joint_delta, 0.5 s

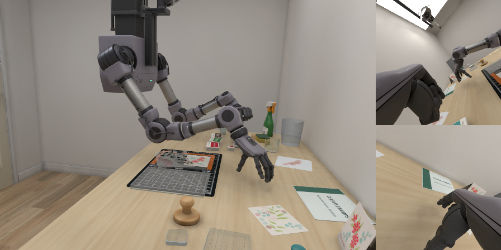R joints 29 -4 81 -17 -75 22, 636 -282 48, 1 0 -100, 93 -37 1, 96, tips 15 -12 123, 26 104 125, 5 106 125, -16 107 122, -39 99 105. L joints 18 13 103 81 -70 -53, 560 114 142, 30 -64 -71, -31 64 -71, 0, tips 21 -44 81, 20 -46 124, 5 -44 75, -11 -40 66, -27 -38 60. Torso joints 591. Base. Camera 640 -1204 400, -26 94 -20, 96 27 3

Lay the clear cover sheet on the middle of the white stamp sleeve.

R497503488502510503499t500501500i500502500r500499500l499503498 Lt501501499i500499501m500500500r500500500l500500501 B500500500
